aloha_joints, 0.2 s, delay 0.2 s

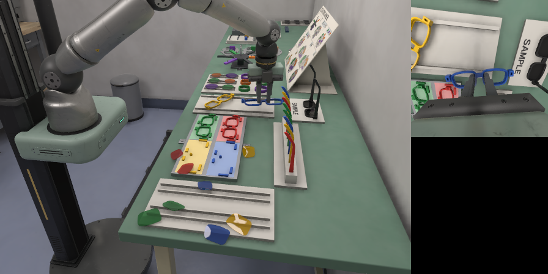R joints -3 50 32 76 -28 60 -62, 624 227 61, 1 0 -100, 98 18 1, 22. Torso joints 481. Camera 622 -802 522, -17 84 -51, 98 18 -3
[-0.049, 0.876, 0.550, 1.332, -0.481, 1.054, -1.082, 0.20, 0.481]

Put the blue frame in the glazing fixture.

[0.065, 0.677, 0.446, 1.666, -0.363, 0.872, -0.708, 0.17, 0.481]
